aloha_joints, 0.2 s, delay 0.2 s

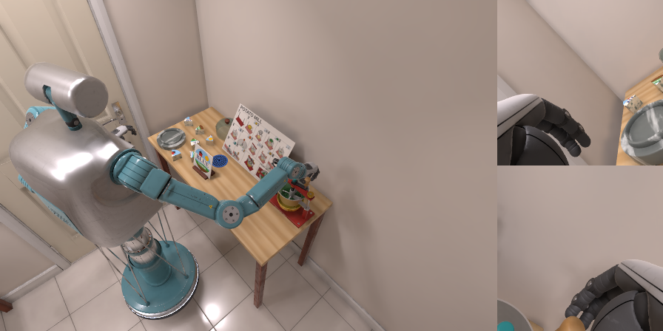R joints 27 55 -3 70 40 -55 16, 525 -624 265, 16 -7 -99, 88 -45 17, 20, tips 15 29 124, 25 63 125, 6 64 125. L joints -32 15 7 126 -6 -29 25, 361 329 160, 48 7 -88, -87 -13 -48, 41, tips 15 -19 125, 24 -75 125, 7 -75 126. Torso joints 452. Base. Camera -248 -805 1211, 56 35 -75, 53 -85 0
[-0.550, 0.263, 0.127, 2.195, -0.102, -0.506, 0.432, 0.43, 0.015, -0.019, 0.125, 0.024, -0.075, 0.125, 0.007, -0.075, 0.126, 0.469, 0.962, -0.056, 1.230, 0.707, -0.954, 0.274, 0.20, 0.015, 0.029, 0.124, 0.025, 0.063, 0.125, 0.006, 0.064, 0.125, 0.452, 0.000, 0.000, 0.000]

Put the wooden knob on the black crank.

[-0.551, 0.263, 0.127, 2.195, -0.102, -0.506, 0.432, 0.43, 0.015, -0.019, 0.125, 0.023, -0.074, 0.125, 0.007, -0.075, 0.126, 0.458, 0.950, -0.057, 1.215, 0.701, -0.928, 0.271, 0.05, 0.017, 0.045, 0.119, 0.023, 0.054, 0.122, 0.006, 0.058, 0.122, 0.452, 0.000, 0.000, 0.000]
